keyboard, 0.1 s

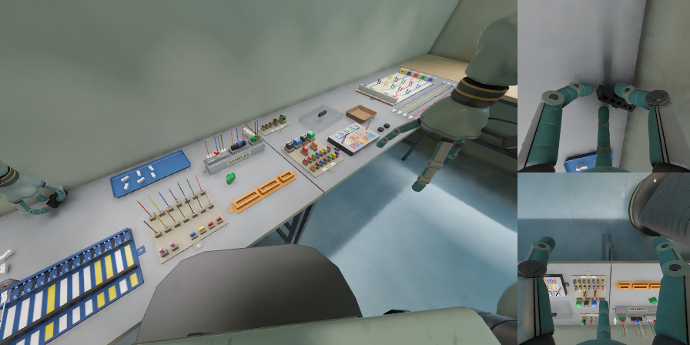R 371 297 304, 0 100 0, -100 0 -9, 142, tips 0 -82 147, 71 41 147, -71 41 147. L -732 530 338, -16 98 13, -90 -20 39, 37, tips 0 27 146, 23 -13 147, -23 -13 147. Base. Camera 564, 0 74 67, 100 0 0

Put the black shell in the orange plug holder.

L> f1
